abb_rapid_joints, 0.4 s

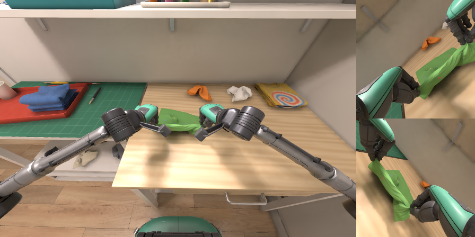R joints 40 48 -43 134 22 -74 40, 486 -105 86, 25 0 -97, 91 35 24, 0, tips 15 41 124, 22 52 126, 2 48 126, -13 47 122, -28 49 109. L joints 45 47 -49 133 18 -80 52, 487 98 83, 24 -1 -97, -95 21 -24, 0, tips 15 -43 124, 22 -51 126, 2 -47 125, -12 -46 122, -27 -49 109. Torso joints 192. Base. Head 0 36. Camera 169 0 457, 68 0 -73, 0 -100 0
T_ROB_R: MoveAbsJ [40.3,48.3,-42.9,133.8,22.5,-74.2,40.4], vmax, fine, tool0;
T_ROB_R: g_MoveTo 0.0;
T_ROB_R: Set_thumb [15.1,40.6,124.5];
T_ROB_R: Set_index [21.7,52.0,126.2];
T_ROB_R: Set_middle [1.8,48.3,126.2];
T_ROB_R: Set_ring [-12.6,46.7,122.0];
T_ROB_R: Set_little [-28.0,48.7,108.7];
T_ROB_L: MoveAbsJ [45.1,46.7,-49.3,133.2,17.7,-79.6,51.7], vmax, fine, tool0;
T_ROB_L: g_MoveTo 0.0;
T_ROB_L: Set_thumb [14.8,-42.7,123.9];
T_ROB_L: Set_index [21.7,-50.7,125.8];
T_ROB_L: Set_middle [2.3,-46.8,125.4];
T_ROB_L: Set_ring [-12.4,-46.4,121.6];
T_ROB_L: Set_little [-27.4,-49.0,109.3];
Set_torso [191.6];
Set_base [0.0,0.0,0.0];
Set_head [0.0,36.0];

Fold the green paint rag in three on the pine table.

T_ROB_R: MoveAbsJ [37.5,50.2,-44.7,135.6,25.6,-76.4,42.4], vmax, fine, tool0;
T_ROB_R: Set_thumb [18.9,72.2,108.4];
T_ROB_R: Set_index [18.5,31.3,117.3];
T_ROB_R: Set_middle [4.7,38.0,120.3];
T_ROB_R: Set_little [-27.7,49.6,108.7];
T_ROB_L: MoveAbsJ [42.2,48.2,-51.0,134.7,21.1,-81.8,53.3], vmax, fine, tool0;
T_ROB_L: Set_thumb [18.8,-72.6,108.3];
T_ROB_L: Set_index [18.9,-31.5,116.6];
T_ROB_L: Set_middle [4.5,-38.1,120.4];
T_ROB_L: Set_ring [-12.4,-46.4,121.7];
T_ROB_L: Set_little [-27.9,-48.7,109.1];
Set_base [0.0,0.1,0.0];
